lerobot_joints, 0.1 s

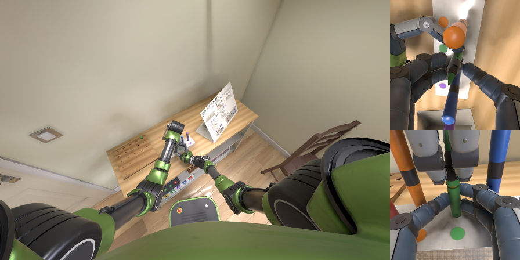R joints -19 3 53 113 -54 -37, 542 48 66, 88 46 -11, 46 -89 0, 8, tips 0 -13 144, 12 12 146, -12 12 146. L joints -24 13 84 -25 -77 -129, 549 51 111, -11 -5 -99, 89 44 -12, 19, tips 0 18 145, 12 -18 147, -12 -17 146. Torso joints 747. Base. Camera 103 -11 939, 53 -8 -84, -15 -99 0
{"right_j1.pos": -19.3, "right_j2.pos": 2.6, "right_j3.pos": 52.5, "right_j4.pos": 112.6, "right_j5.pos": -54.0, "right_j6.pos": -36.6, "right_grip.pos": 6, "right_thumb_x.pos": 0.0, "right_thumb_y.pos": -12.9, "right_thumb_z.pos": 144.2, "right_index_x.pos": 11.5, "right_index_y.pos": 11.6, "right_index_z.pos": 146.3, "right_middle_x.pos": -11.5, "right_middle_y.pos": 11.8, "right_middle_z.pos": 146.3, "left_j1.pos": -23.8, "left_j2.pos": 13.4, "left_j3.pos": 84.4, "left_j4.pos": -25.3, "left_j5.pos": -76.5, "left_j6.pos": -128.9, "left_grip.pos": 15, "left_thumb_x.pos": 0.0, "left_thumb_y.pos": 18.3, "left_thumb_z.pos": 145.0, "left_index_x.pos": 11.5, "left_index_y.pos": -18.4, "left_index_z.pos": 146.7, "left_middle_x.pos": -11.5, "left_middle_y.pos": -17.2, "left_middle_z.pos": 146.2, "t1.pos": 747.1, "forward.pos": 0.0, "left.pos": 0.0, "turn_left.pos": 0.0}

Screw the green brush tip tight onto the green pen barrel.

{"right_j1.pos": -19.3, "right_j2.pos": 2.6, "right_j3.pos": 52.6, "right_j4.pos": 112.6, "right_j5.pos": -54.0, "right_j6.pos": -36.5, "right_grip.pos": 0, "right_thumb_x.pos": 0.0, "right_thumb_y.pos": 9.2, "right_thumb_z.pos": 133.2, "right_index_x.pos": 11.5, "right_index_y.pos": -9.3, "right_index_z.pos": 136.3, "right_middle_x.pos": -11.5, "right_middle_y.pos": -8.6, "right_middle_z.pos": 136.1, "left_j1.pos": -25.1, "left_j2.pos": 16.9, "left_j3.pos": 79.6, "left_j4.pos": -33.4, "left_j5.pos": -91.6, "left_j6.pos": -99.2, "left_grip.pos": 9, "left_thumb_x.pos": 0.0, "left_thumb_y.pos": 14.8, "left_thumb_z.pos": 145.4, "left_index_x.pos": 11.5, "left_index_y.pos": -12.6, "left_index_z.pos": 146.7, "left_middle_x.pos": -11.5, "left_middle_y.pos": -12.3, "left_middle_z.pos": 146.9, "t1.pos": 747.1, "forward.pos": -0.1, "left.pos": -0.2, "turn_left.pos": 0.0}
